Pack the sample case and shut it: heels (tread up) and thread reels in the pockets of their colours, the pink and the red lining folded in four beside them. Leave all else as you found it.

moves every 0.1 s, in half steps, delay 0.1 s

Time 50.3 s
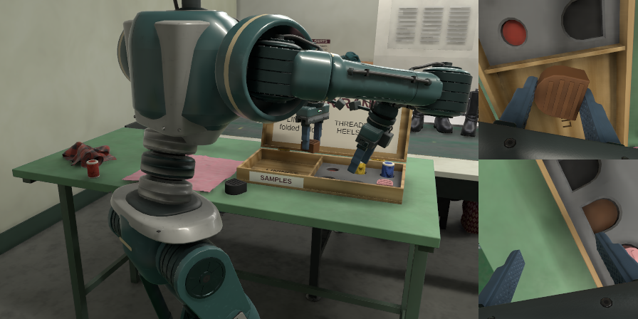C518 R580597528472594519555499583082e592533447 L557598577500600500431500427048e489513593

R471494383489454483500 L579510431500470500500
R475494397492460484500 L588512423500464500500
R482496426495470489500 L582512424500466500500
R490498452496480493500 L570510435500470500500
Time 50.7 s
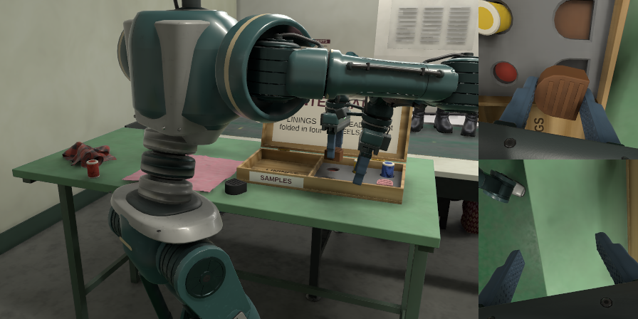C518 R574596505480598506527499596082e593528431 L574600563499600500450500414048e504518581

R495500477498490497500 L550508455500480500500
L533504474501488497500
L516502487501494497500
hold
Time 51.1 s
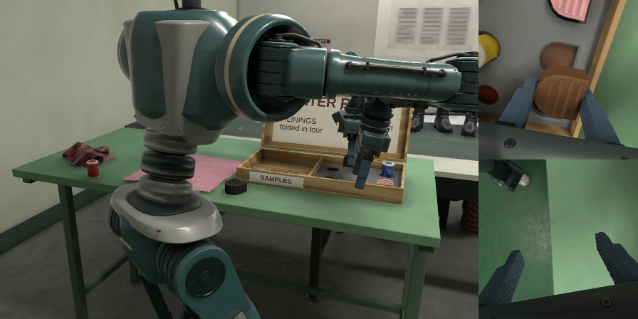C518 R573596501482598504521500598082e593527426 L583602554500600500462500408048e513523568

hold
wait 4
R497500499
hold
hold
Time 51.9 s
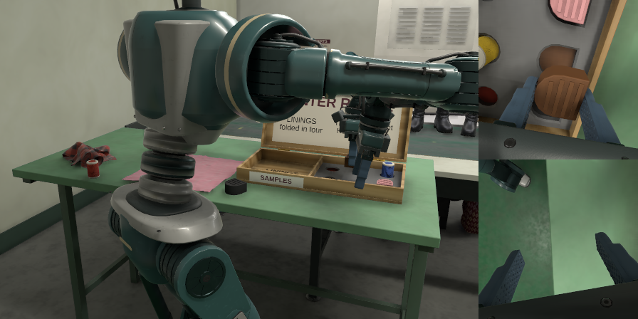C518 R572596501482598504521500598082e593527427 L583602554500600500462500408048e514523568

hold
R489500502499496498500 L503506501
R473502503499490496500 L504516502500498500500
R450508504500480493500 L506530501
R428512504500472488500 L508540502500498500500
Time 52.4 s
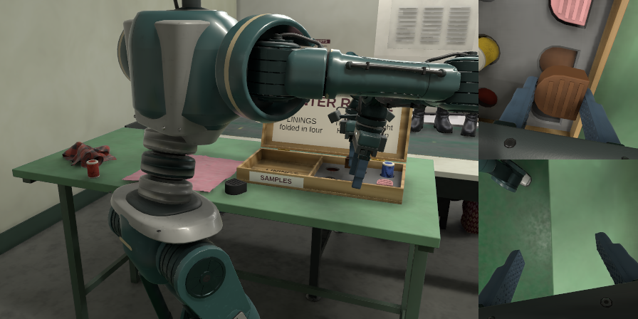C518 R570596501483599503518500598082e593527428 L584603554500600500462500407048e514524567

R409514507498466487500 L508544502
R397514511500462486500e499506582 L507544503500498500500
R400512511503464486500e493506588 L504538502
R415510508503468486500e490506583 L502532499
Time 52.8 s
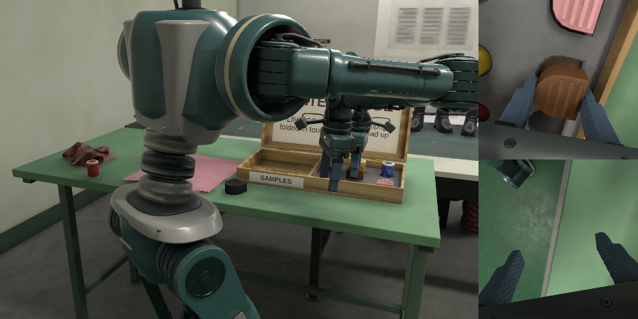C518 R552599503492600499494500600082e593529440 L585612554500600500463500407048e516531563

R438508505502476492500 L500526500
R462506504501486494500 L500522500
R482502502501494497500 L500514500
L502508499500500500511
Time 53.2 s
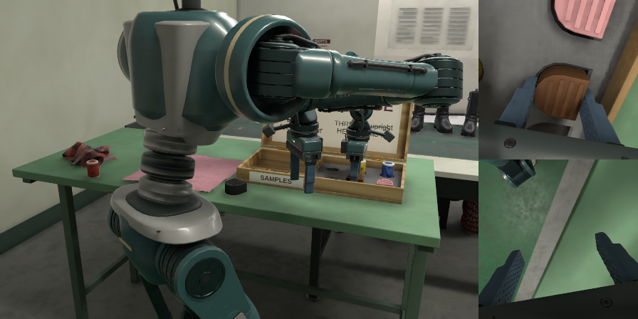C518 R538601504500600500476500597082e591530455 L586618555500600501464501407048e516535561

L500508500
hold
L502508506
L502506506
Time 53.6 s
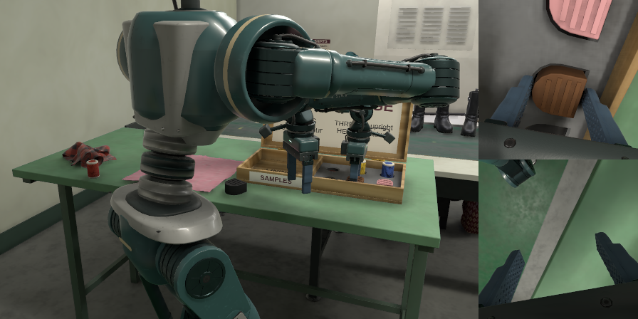C518 R538601504501600500476500597082e591530455 L585618554500600501464501407057e516536560

L502498506
L502486506
L497462502497502499500
L489444502499506498505
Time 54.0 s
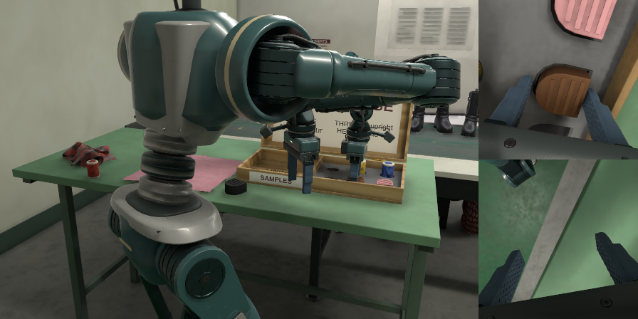C518 R538601504500600500476500597082e591530455 L586617555500600500464500407059e516535561

L471444510498516497500
L451454516496526493500e457440576
L424468523493538490500
L405482527492546488500
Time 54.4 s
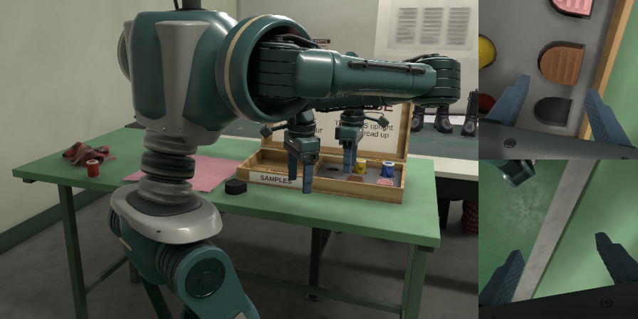C518 R538601504500600500476500597082e591530455 L580606556503600499454500411064e510524573

L393492527490552488500
L389496528488554489500
L387496529488556489500
L386496527487556492500
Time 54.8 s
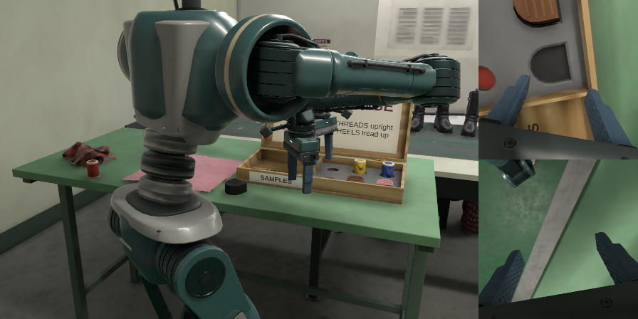C518 R538601504500600500476500597082e591530455 L559604562510599490426500433064e491517592

L386496527486556493500
L386496527484556494500e384506538
L386498530485556495500e391508527
R500500500 L386498530484556498500e398512517
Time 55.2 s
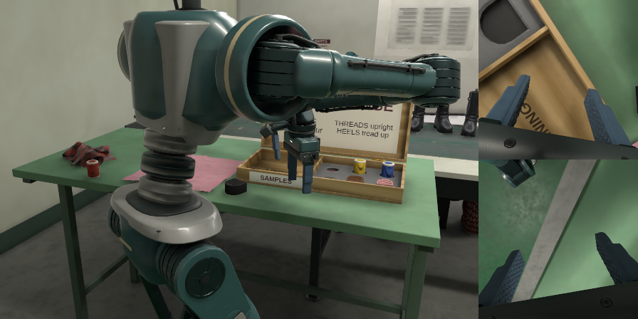C518 R538601504500600500476500597082e591530455 L532603568508596474404501472064e460519605

L383496529484556501500e403512509
L382496528484554501500e410510502
L381496530483556504500
L381496530484556505500
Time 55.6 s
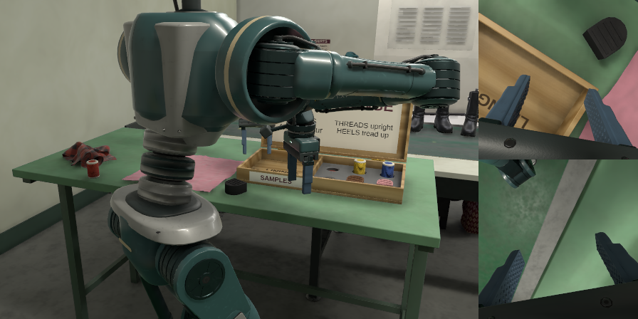C518 R538601504500600500476500597082e591530455 L507602574496593462401501512064e440521606

L378498533486556507500
L378498533486556507500
L377496535485556510500
L382496535487554513500
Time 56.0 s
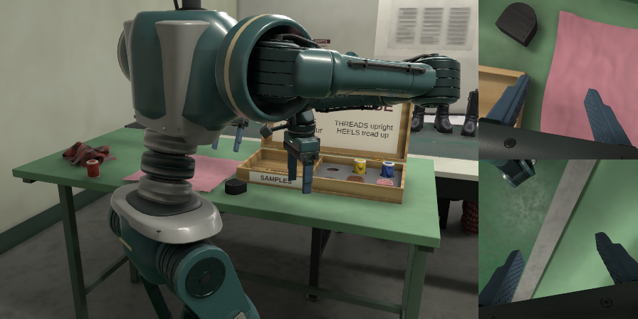C518 R538601504500600500476500597082e591530455 L482601580477588458413501550064e425522603

L392496533489550512500
L407496530492542510500
L432498524496532508500
L457500514497520507500
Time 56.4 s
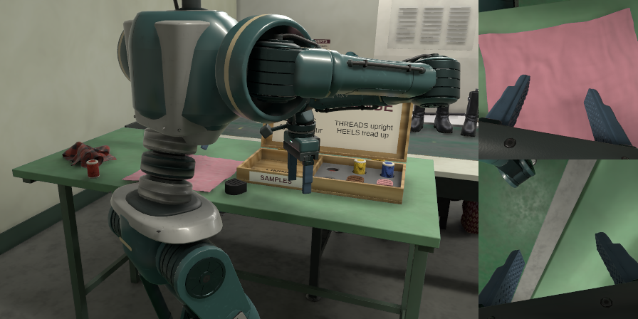C518 R538601504500600500476500597082e591530455 L463600586459583461432501574064e418523600

L481500508499510506500
L493500504
hold
L500500500
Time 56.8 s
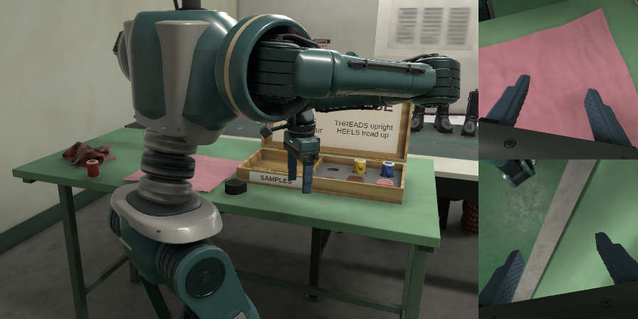C518 R538601504500600500476500597082e591530455 L457600588453581464440500580064e415524600

B500501501
B500503507
B500506520
B500511535
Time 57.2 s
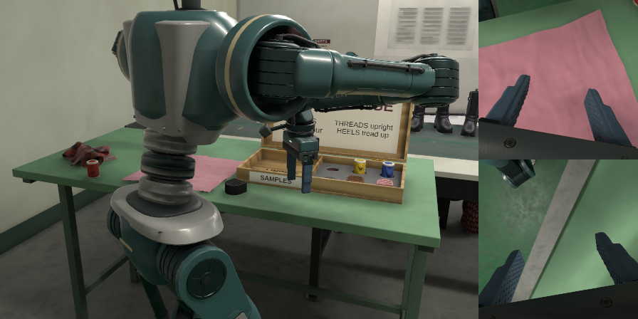C518 R537601506500600500473500596082e591530459 L454599588454581463438500578064e412524599

B500515549
B500519560
B500521569
B500523573
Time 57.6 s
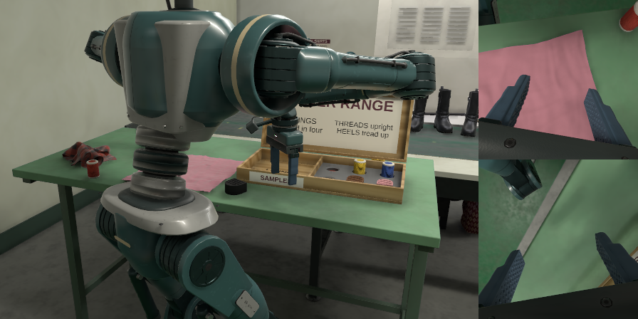C518 R528601520500600500460500592082e589530476 L434600590459581457427500569064e395524596

B500524576
B500524575
B500522571
B500520565
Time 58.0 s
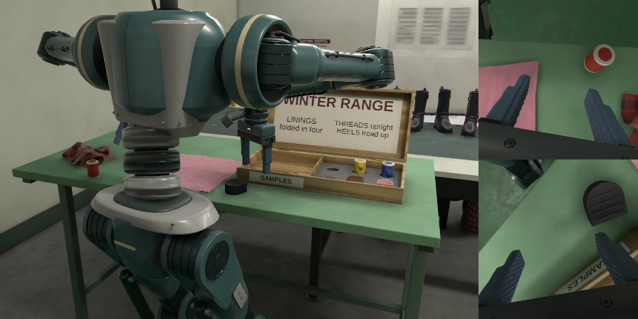C518 R508601541500600500439500579082e576530517 L400600586471581449413500549064e358524580

B500517556
B500513542
B500509529
B500504514
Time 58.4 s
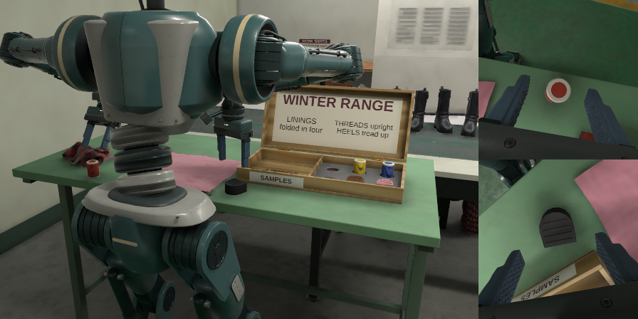C518 R496601550500600500430500571082e567530533 L383600581478581445407500538064e343524570

hold
hold
hold
hold
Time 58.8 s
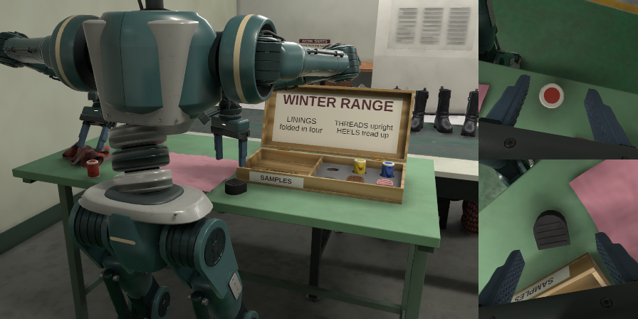C518 R495601550500600500429500570082e565530536 L382600580479581445407500536064e340524568

R503508501 L499510498
R506520498 L501520497
R511538498500502500500 L501532497
R514550500500504500500 L501542497
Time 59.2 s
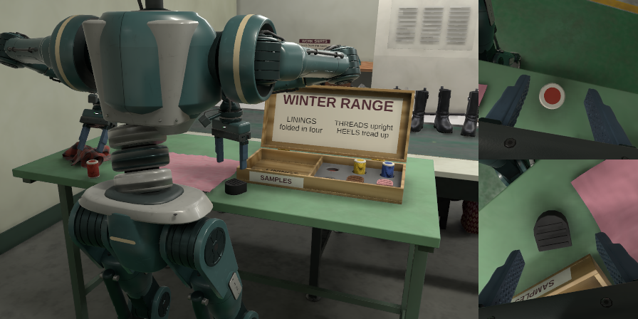C518 R495604550500600500429500570082e566531536 L382602579478581445407500536064e341524569

R516558499500504500500 L501548497
R513558498 L501548497
R508550497 L501542497
R502538499 L500536500
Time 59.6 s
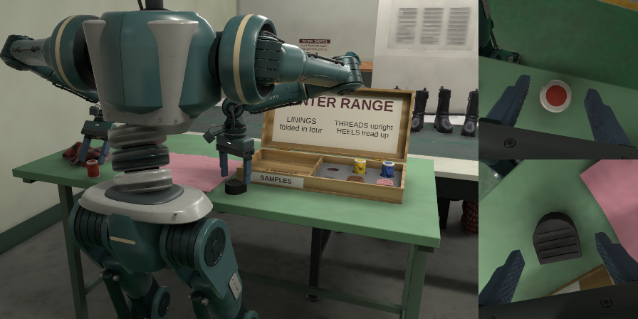C518 R499617550500600500430500572082e567539533 L382613579478581445407500536064e344526573

R500524500 L500524500
R500516500500500500460 L500514500502500499460
R500508500500500500460 L502506499502500499460
R500502500500500500460 L500502500500500500460
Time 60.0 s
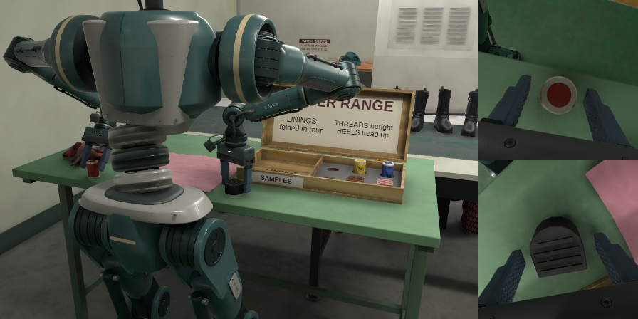C518 R499621550500600500430500572075e566541533 L382617579479581445407500536057e345527574

L500500500
hold
hold
hold
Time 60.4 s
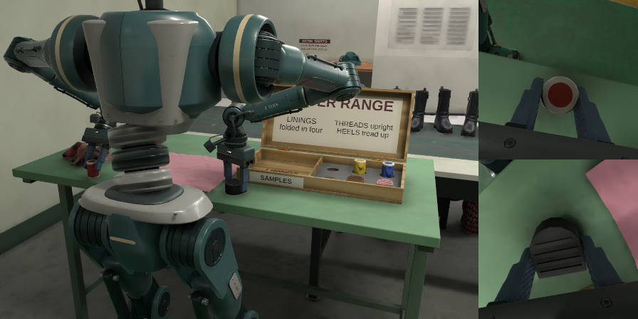C518 R499621550500600500430500572050e566541533 L382617579479581445407500536035e345527574

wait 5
R500496500 L500498500
R500488500 L500488500
R500474500 L500474500
R501454502500502500500 L504454502
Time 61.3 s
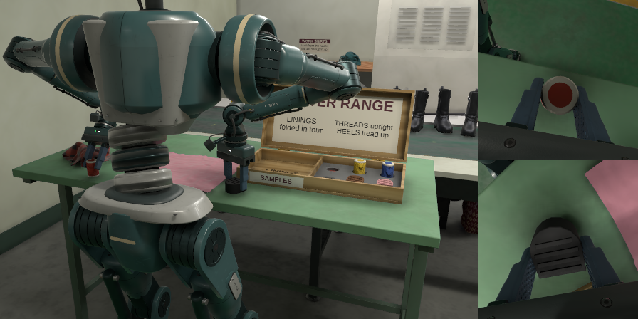C518 R499619550500600500430500572050e566540533 L382615579478581445407500536034e345527573

R502436503500506500500 L509438503500496500500
R507434510500516500500 L530436509500486500500
R513444513500528500500 L552442514498474501500
R519464521500540500500 L580458524498460501500
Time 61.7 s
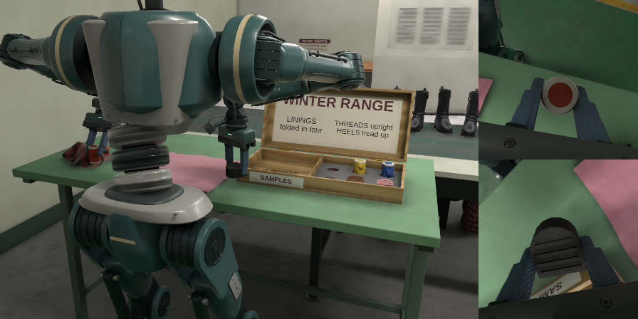C518 R500606552500600500439500579050e569533532 L388602580484581444404500527034e343524571

R523480528500550500500e514484488 L599476530499450498500
R525488531500556500500 L613484533499444498500
R527490530500556500500 L614486535500444500500
R527492530501556502500 L617488536500442500500
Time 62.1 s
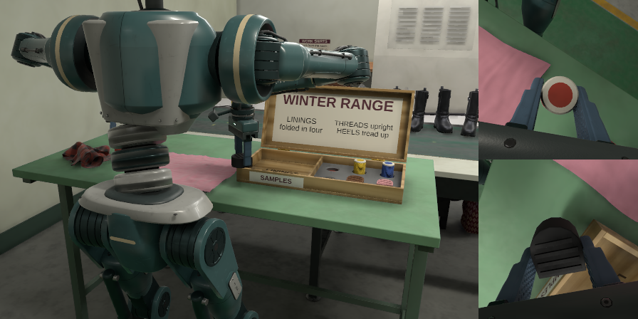C518 R505602557500600500473500596050e571531529 L410597587506581441401500490034e350524580

R527492530501556502500 L617488536500442500500
R525492531500556500500 L615488537501442497500
R527492530500558500500 L615488539501440497500
R527492530502556499500 L613488541500442500500e538496528
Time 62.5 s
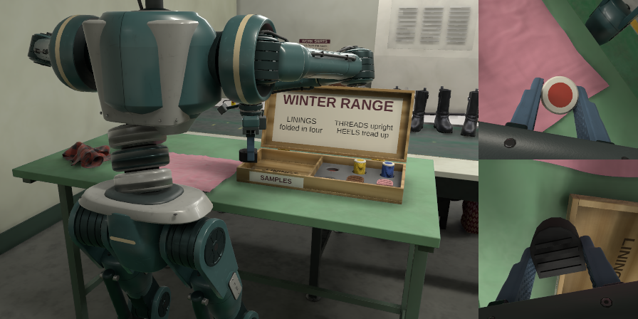C518 R510601563500600500509500600050e573531527 L431595594527581447411500455034e356525585

R527492530502558499500 L616488541500442500500e544490531
R525492531500556500500 L614488542502442499500
R525490531500556500500e502492499 L612488543502442499500
R527490530500558500500e500492500 L611488544502442499500
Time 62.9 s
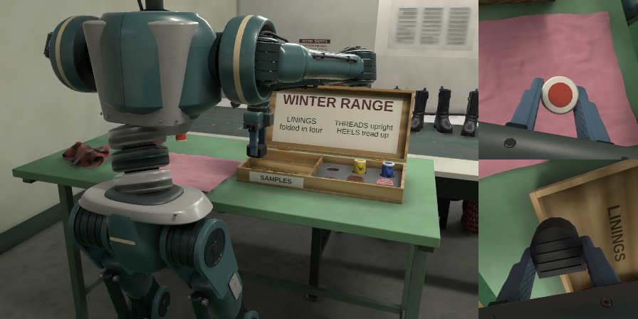C518 R516599570500600500553500585050e574531526 L458592604547581465441499419034e368523593

R527492530502558499500e502494499 L611488544500442500500
R527492530502556499500 L611488544500442500500
R525490531503556501500 L608488544502442499500
R525490531501556502500 L597490539503448501500
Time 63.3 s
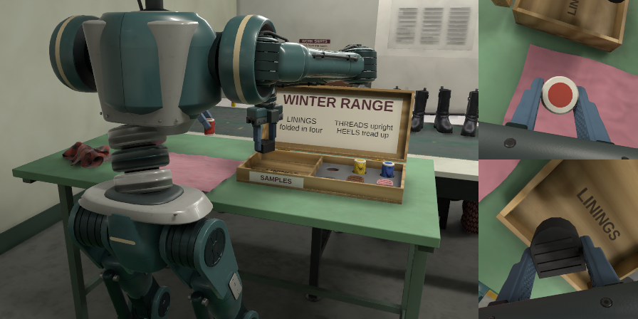C518 R521597576500600500580500560050e574530526 L479590612557581484474499403034e379520597

R526492528500556500500 L585490535503454501500
R525492531500556500500 L560492525502466499500
R524492530502556499500 L535496517500478500500
R522492526502552499500 L515500509500490500500
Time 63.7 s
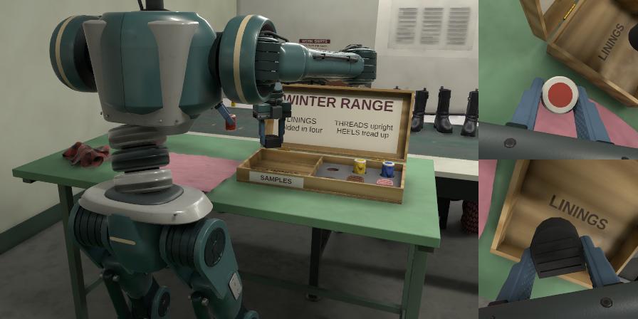C518 R527595583500600500598500517050e574530526 L495588618559581503505500400034e397512600

R520492523502546499500
R517494518500532500500 L500500500
R509496511500520500500
R503498505500510500500
